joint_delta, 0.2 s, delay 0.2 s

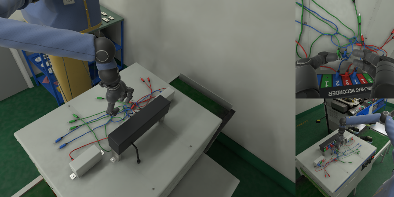R joints 103 43 -107 93 -72 19 41, 830 -244 124, -2 25 -97, -18 95 25, 38, tips 0 -30 159, 15 28 160, -15 33 160. Torso joints 933. Base. Camera 1302 -661 887, -40 54 -74, 73 68 9

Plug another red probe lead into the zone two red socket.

R557429445493442578125498t500500500i500500500m500496500 T499 B500500500
